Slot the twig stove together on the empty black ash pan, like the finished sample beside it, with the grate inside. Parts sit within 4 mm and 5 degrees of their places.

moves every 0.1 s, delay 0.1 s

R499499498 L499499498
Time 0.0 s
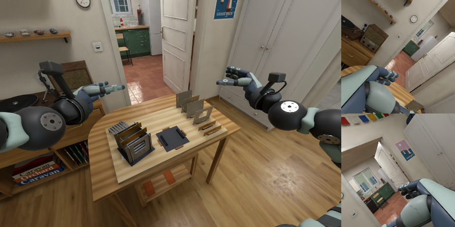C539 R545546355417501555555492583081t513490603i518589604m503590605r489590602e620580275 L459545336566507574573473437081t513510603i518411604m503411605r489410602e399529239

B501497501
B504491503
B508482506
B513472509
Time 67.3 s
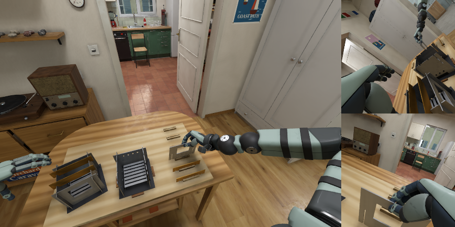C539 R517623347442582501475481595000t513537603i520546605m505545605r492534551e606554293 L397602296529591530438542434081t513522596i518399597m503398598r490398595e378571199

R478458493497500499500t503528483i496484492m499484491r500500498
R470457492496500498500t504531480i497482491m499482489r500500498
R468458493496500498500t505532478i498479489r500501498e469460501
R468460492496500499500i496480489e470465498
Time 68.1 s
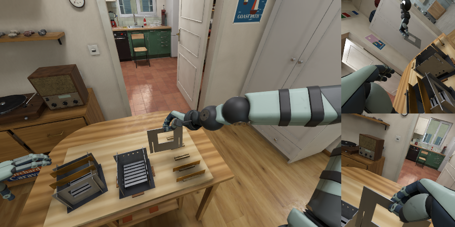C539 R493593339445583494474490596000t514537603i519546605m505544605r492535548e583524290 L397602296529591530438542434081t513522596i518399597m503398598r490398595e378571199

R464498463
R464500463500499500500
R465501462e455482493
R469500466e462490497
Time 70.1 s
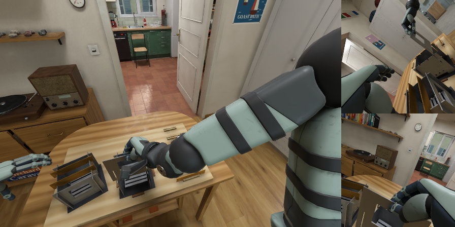C539 R466596311441581500468477592000t513537603i519546605m505544605r492536547e551514288 L398602296529591530438542434081t513522596i518399597m503398598r490398595e379571199

R502499499
hold
hold
hold
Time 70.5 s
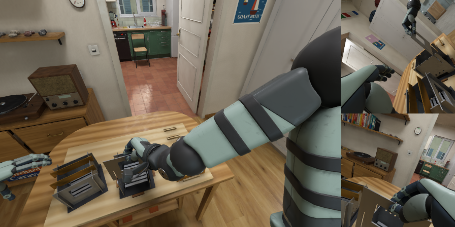C539 R467596311441581501468476592000t513537603i519546605m505544605r492536547e551514288 L398602296529591530438542434081t513522596i518399597m503398598r490398595e379571199

hold
R502500500
hold
hold
hold
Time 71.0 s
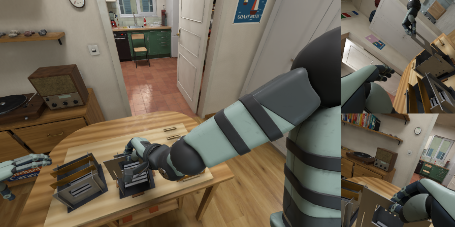C539 R467596312441581501468476592000t513537603i519546605m505544605r492536547e551514288 L398602296529591530438542434081t513522596i518399597m503398598r490398595e379571199

R501500498500499501500t501531480m499483489
R500501498501499502500
R501505499
R501509499
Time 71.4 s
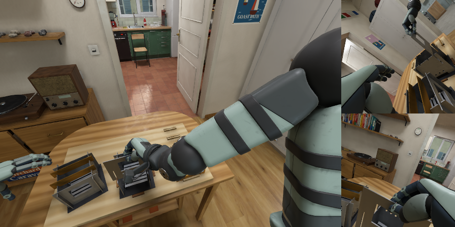C539 R466596311440580501468475591000t513537603i519546605m505544605r492536547e550515289 L398602296529591530438542434081t513522596i518399597m503398598r490398595e379571199

R501516499
R501522499
R502525499
R502523500
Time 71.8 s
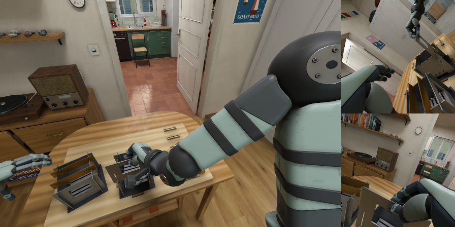C539 R466604311440580501468475591000t513537603i519546605m505544605r492536547e544519295 L398602296529591530438542434081t513522596i518399597m503398598r490398595e379571199

R502518500
R501512499
R501509499
R501509499
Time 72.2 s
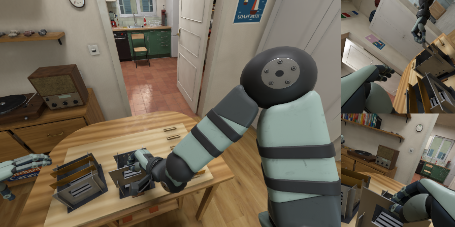C539 R466612311440580501468475591000t513537603i519546605m505544605r492536547e540523299 L398602296529591530438542434081t513522596i518399597m503398598r490398595e379571199

R502510499499500500500
R502511499
R501510500
R501509499
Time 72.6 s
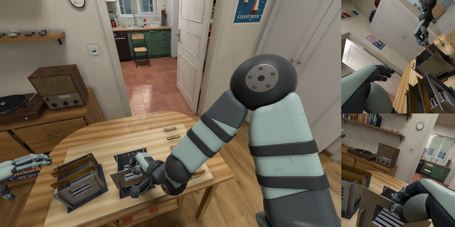C539 R466617311440580500468476591000t513537603i519546605m505544605r492536547e538527302 L398602296529591530438542434081t513522596i518399597m503398598r490398595e379571199

R501510498
R501511499
R501513499
R502515500501501500500
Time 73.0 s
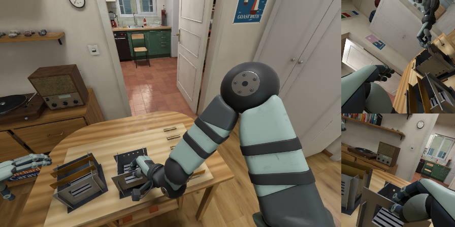C539 R466622311440580500468476591000t513537603i519546605m505544605r492536547e536531306 L398602296529591530438542434081t513522596i518399597m503398598r490398595e379571199

R501513500
R501508499
R501504499
hold
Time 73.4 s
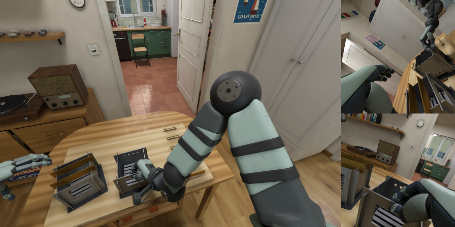C539 R466627311440580501468475591000t513537603i519546605m505544605r492536547e533535308 L398603296529591530438542434081t513522596i518399597m503398598r490398595e379571199

hold
hold
R501499499500502500500
R501499499500504500500
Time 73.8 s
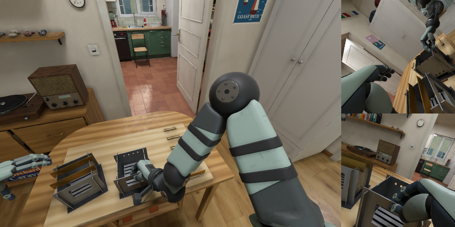C539 R466627311440580502469475592000t513537603i519546605m505544605r492536547e531535307 L398602296529591530438542434081t513522596i518399597m503398598r490398595e378571199

hold
Rt501530481
hold
hold
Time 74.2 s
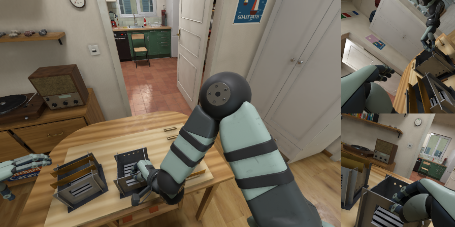C539 R466627312440580503472475593000t513537603i519546605m505544605r492536547e527534305 L398603296529591530438542434081t513522596i518399597m503398598r490398595e379571199

hold
hold
Rt500524487i497485493m499486492
R501500499t499509497i499495498m500495498
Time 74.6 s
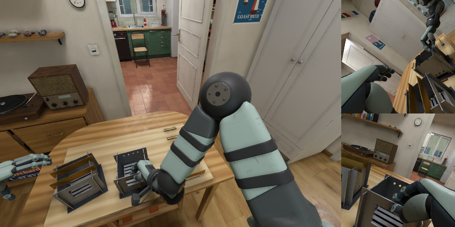C539 R466627312440580503471475593000t513537603i520545605m505544605r492536547e527534305 L398603296529591530438542434081t513522596i518399597m503398598r490398595e379571199

Rt500500499i499500500m500501500
Rt500500499i497501500
Rt500500499i499501499
Ri500501500m500501500
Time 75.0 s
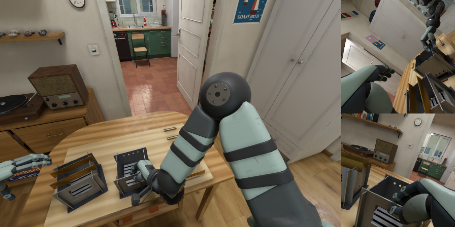C539 R466627312440580503472475593000t513534603i519547605m505546605r492536547e527534305 L398602296529591530438542434081t513522596i518399597m503398598r490398595e379571199

Rt500498500i500503500m500503500
Rt500492500i500508500m500508499r500499502
Rt500487501i500510500m500510500r500499504
Rt500490501i500507500r500499504
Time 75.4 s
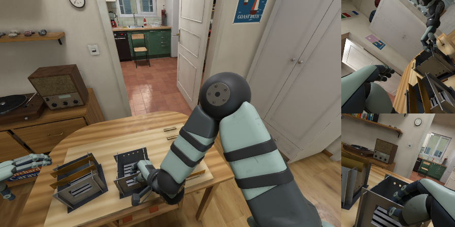C539 R466627312440580503472475593012t513528603i519554605m505552605r492535549e527534305 L398602296529591530438542434081t513522596i518399597m503398598r490398595e379571199

R501498499r500499505
R501492499r500499505
R503485499
R506478501500501500500
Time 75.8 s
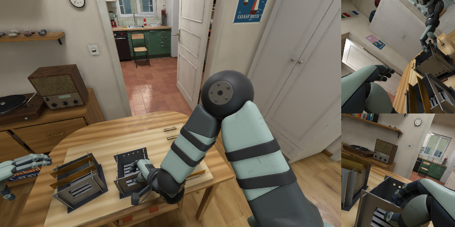C539 R467624312440580503472475593022t513522604i519557605m505557605r492534554e529531303 L398603296529591530438542434081t513522596i518399597m503398598r490398595e379571199

R513477505499501498500
R524484512499501496500e551493506
R536492518498501495500
R544498523497502494500
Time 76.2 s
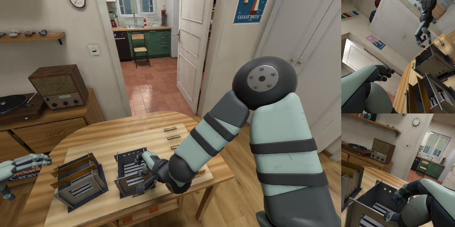C539 R476617317444583503472478593022t513522604i519557605m505557605r492534555e549528305 L398602296529591530438542434081t513522596i518399597m503398598r490398595e379571199

R548500525497502493500
R549500525497501492500
R549502524497501492500
R548507523498502492500
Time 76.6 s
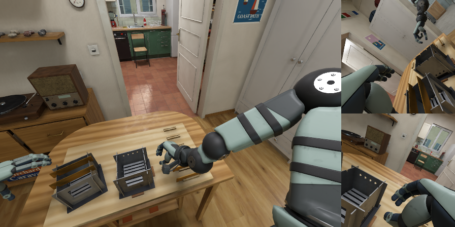C539 R496618328454589500472485595022t513522604i519557605m505557605r492534555e579534303 L397602296529591530438542434081t513522596i518399597m503398598r490398595e378571199

R548515521498501493500
R544525516499501495500e547538491
R539533511e541543493
R533537507500500499500e532542493
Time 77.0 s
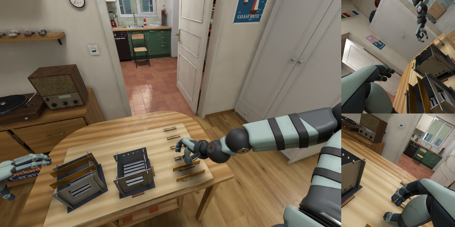C539 R514628335460592499473489596022t513522604i519557605m505557605r492534555e599548298 L397602296529591530438542434081t513522596i518399597m503398598r490398595e378571199

R524534503e521535495
R513526500e510523499
R505515499e502512502
R501506500e499504503
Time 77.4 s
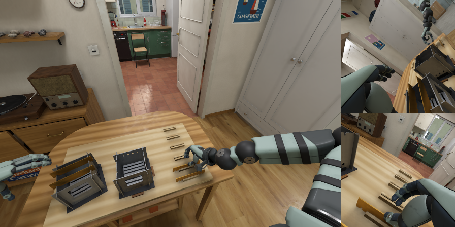C539 R521639336461592499473490596022t513522604i519557605m505557605r492534555e605559297 L397602296529591530438542434081t513522596i518399597m503398598r490398595e378571199

Re499501502
hold
hold
R501503498t500502500i501499500m500497500
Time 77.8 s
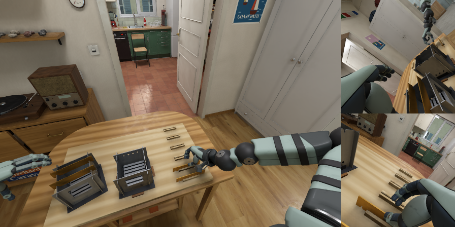C539 R521640337461592499473489596022t513522604i519557605m505557605r492534555e605560297 L397602296529591530438542434081t513522596i518399597m503398598r490398595e378571199

R500508498t500504500i501497500m500495500
R500514498499501499500t500504500m500496500
R500518499i500496500
R500516500500500500500t500503499i499499500m500498499
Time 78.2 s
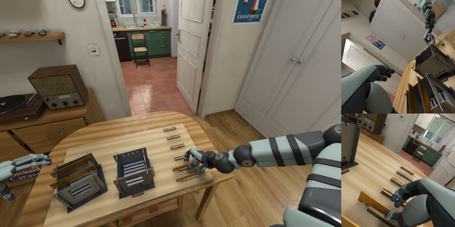C539 R521646336462592498473491596015t513526604i520554605m505553605r492534555e603562300 L397602296529591530438542434081t513522596i518399597m503398598r490398595e378571199

R500511499t501513496i499494499m500493497r500500498
R501505499t500500501i500499500m501500500r500500501
Rt500506498i500497499m500497499r500500499
Rt499494502i500502501m500504502r500500501
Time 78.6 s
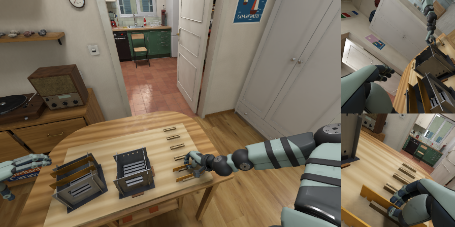C539 R521649336461592498473490596007t513531603i520551605m506550604r492534555e602564302 L397602296529591530438542434081t513522596i518399597m503398598r490398595e378571199

Ri500501501
Rm500503501
hold
hold
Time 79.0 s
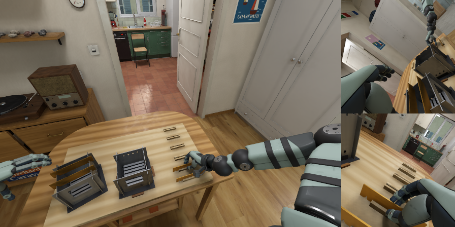C539 R521649336461592498473490596012t512527604i520552606m505552605r492534555e602564302 L397602296529591530438542434081t513522596i518399597m503398598r490398595e378571199

hold
hold
hold
hold
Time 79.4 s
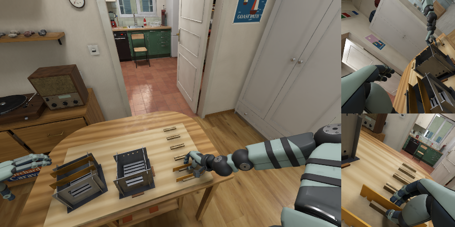C539 R521649336461592498473490596013t512527604i520552606m505552605r492534555e602564302 L397602296529591530438542434081t513522596i518399597m503398598r490398595e378571199

Rt500502500i500497500m500498500
Rt500505500i500494500m500495500
hold
Rt500505500i500494500m500495500
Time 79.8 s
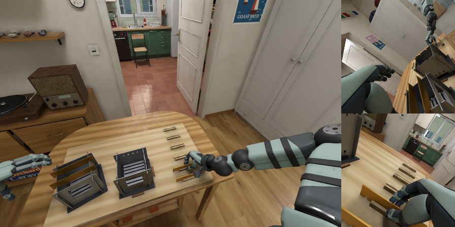C539 R521649336461592498473490596005t512530605i520548606m505549605r492534555e602564302 L397602296529591530438542434081t513522596i518399597m503398598r490398595e378571199

Rt500505500i500494500m500495500
Rt500505500m500495500
Rt500502500i500497499m500499500
Rt502516493i497491496m499493496r500500499
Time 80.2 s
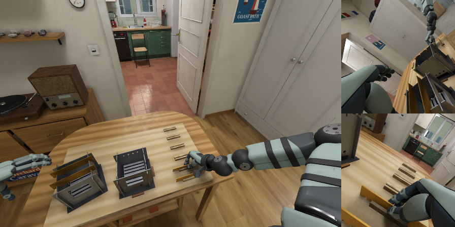C539 R521649336461592499473490596000t512533605i521544606m506545606r492534555e602564302 L397602296529591530438542434081t513522596i518399597m503398598r490398595e378571199

Rt504530483i495484492m498486491r500500497
Rt506537474i494480488m498482487
R501498499t506535476i494480489
R501493499t506536476i493479489m497482488r500500498
R500487499r500500498
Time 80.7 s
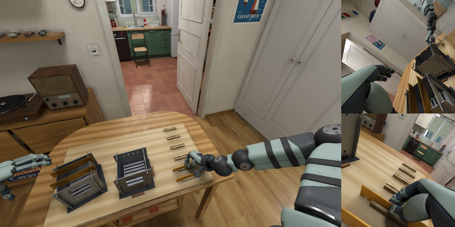C539 R521649336461592498473490596000t512536604i521543605m506544604r492534552e602563301 L397602296529591530438542434081t513522596i518399597m503398598r490398595e378571199

R496476498m498482489r500500498
R491467497500499500500
R483461496r500500498
R475459495
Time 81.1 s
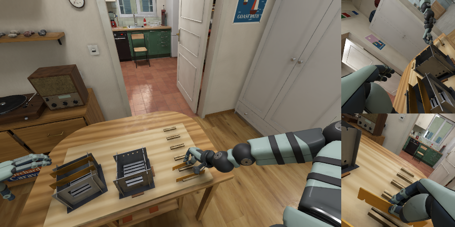C539 R518638336461592498472490596000t512536604i520543606m505545605r492534550e600554300 L397602296529591530438542434081t513522596i518399597m503398598r490398595e378571199

R470458494e466456505
R469459493m498481487r500501499
R468461493
R467466493
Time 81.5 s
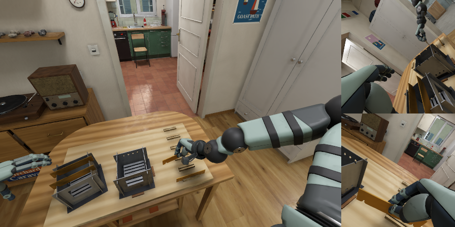C539 R505620333461592498472490596000t512536604i520542606m505545605r492534548e585534300 L397603296529591530438542434081t513522596i518399597m503398598r490398595e378571199

R462477495r500501499
R456487497500499501500
R452496499
R450499499500499500500
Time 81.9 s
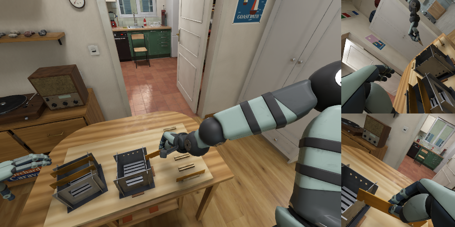C539 R488612332461592498471490595000t512536604i520542606m505545605r492535548e563525301 L397602296529591530438542434081t513522596i518399597m503398598r490398595e378571199

R451500498500499500500
R454500497
R461500498501499501500
R471501499
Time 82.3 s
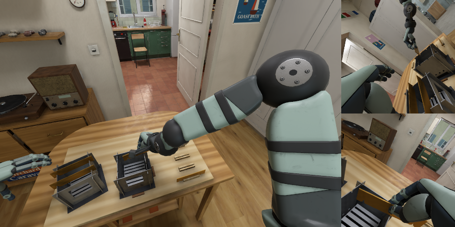C539 R466612330461592497470491595000t512536604i520542606m505545605r492535547e542524301 L398603296529591530438542434081t513522596i518399597m503398598r490398595e379571199

R484503499500499501500
R493505499
hold
Rt508535476r500501499
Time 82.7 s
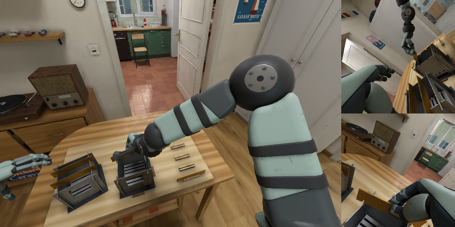C539 R459614330461592497469490595000t512536604i520542606m505545605r492535547e538526301 L398602296529591530438542434081t513522596i518399597m503398598r490398595e379571199

hold
hold
R501501500500503500500
R502502500500505500500
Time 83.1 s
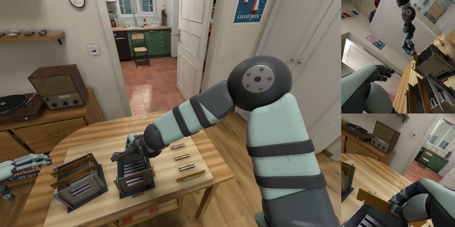C539 R460614330461592497470490595000t512536604i520543606m505545605r492536547e537526301 L398602296529591530438542434081t513522596i518399597m503398598r490398595e379571199

R501503500499506500500e492504501
R501503500499507500500
R502503500499507501500
R502503499499506501500
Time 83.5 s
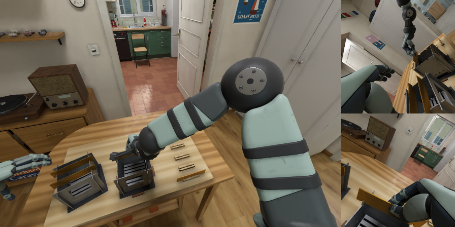C539 R459616331461592500479491597000t512536604i520543606m505545605r492536546e533527301 L398602296529591530438542434081t513522596i518399597m503398598r490398595e379571199

R502505499
R501508499
R501509500
R502508500
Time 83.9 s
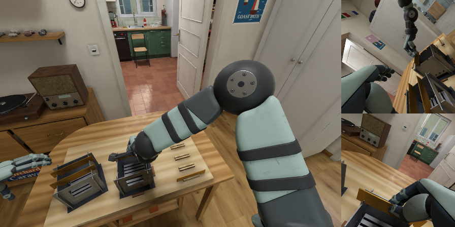C539 R459619331460592500483492598000t512536604i520543606m505545605r492536546e531528302 L398602296529591530438542434081t513522596i518399597m503398598r490398595e379571199

R502507499
R502505498t508535477i493479488m498480487
R502503499
hold
